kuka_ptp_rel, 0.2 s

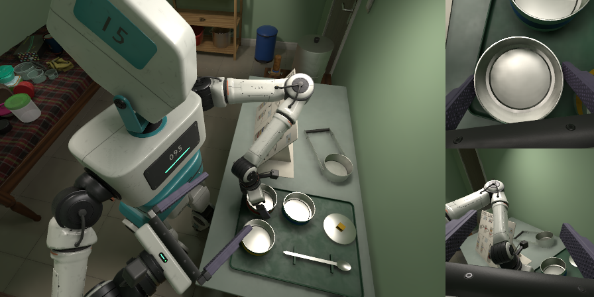R joints 34 48 -2 136 112 -57 -172, 345 -63 1275, 20 98 -7, 91 -21 -35, 128. L joints 99 31 -124 131 -115 79 148, 353 181 869, 24 23 -94, 68 -73 0, 128. Torso joints 396. Base. Camera 470 -227 1732, -36 49 -79, 83 56 -3

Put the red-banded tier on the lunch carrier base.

R: PTP_REL {A1 0.03, A2 -0.01, A3 -0.06, A4 0.00, A5 -0.05, A6 0.02, A7 0.02}
L: PTP_REL {A1 0.36, A2 -0.16, A3 -0.39, A4 0.01, A5 0.09, A6 -0.38, A7 0.14}
L: GRIP(88.0)
